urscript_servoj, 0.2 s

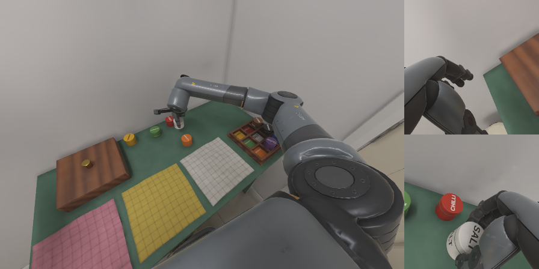R joints 61 53 -58 88 -135 73 -115, 646 -150 888, 0 0 -100, 97 -26 0, 45, tips 17 16 123, 26 77 124, 6 77 125, -13 42 57. L joints -11 57 35 138 58 -99 34, 420 438 1059, 0 -1 -100, -96 -26 0, 96, tips 17 13 122, 29 -106 123, 6 -107 125, -18 -107 121. Torso joints 626. Base. Head -26 49. Camera 121 -34 1378, 59 -29 -75, -44 -90 0
servoj([1.0630, 0.9260, -1.0100, 1.5406, -2.3481, 1.2668, -2.0107]) # right
rq_move(137) # right
set_thumb([0.017, 0.016, 0.123]) # right
set_index([0.026, 0.077, 0.124]) # right
set_middle([0.006, 0.077, 0.125]) # right
set_ring([-0.013, 0.042, 0.057]) # right
servoj([-0.1891, 0.9961, 0.6187, 2.4087, 1.0037, -1.7243, 0.5897]) # left
rq_move(0) # left
set_thumb([0.017, 0.013, 0.122]) # left
set_index([0.029, -0.106, 0.123]) # left
set_middle([0.006, -0.107, 0.125]) # left
set_ring([-0.018, -0.107, 0.121]) # left
set_torso([0.626])
set_base([0.000, 0.000, 0.0000])
set_head([-0.4508, 0.8508])

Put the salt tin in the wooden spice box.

servoj([1.0722, 0.9849, -0.9891, 1.5956, -2.3089, 1.2970, -2.0146]) # right
rq_move(175) # right
set_thumb([0.019, 0.036, 0.119]) # right
set_index([0.025, 0.068, 0.123]) # right
set_middle([0.006, 0.066, 0.122]) # right
set_ring([-0.013, 0.043, 0.056]) # right
servoj([-0.1890, 0.9963, 0.6192, 2.4106, 1.0038, -1.7254, 0.5910]) # left
set_base([0.000, 0.000, -0.0001])
